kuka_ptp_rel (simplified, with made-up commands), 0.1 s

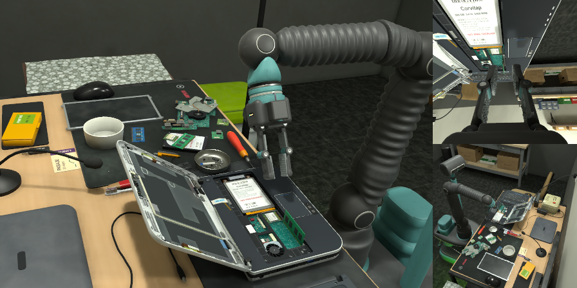R joints 7 -13 105 36 91 85, 391 94 97, 2 58 -81, -100 4 0, 24. Torso joints 136. Camera 805 661 575, -38 -76 -53, -91 40 8

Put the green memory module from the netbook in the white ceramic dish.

PTP_REL {A1 -4.10, A2 0.16, A3 0.53, A4 -0.02, A5 -2.94, A6 2.95}
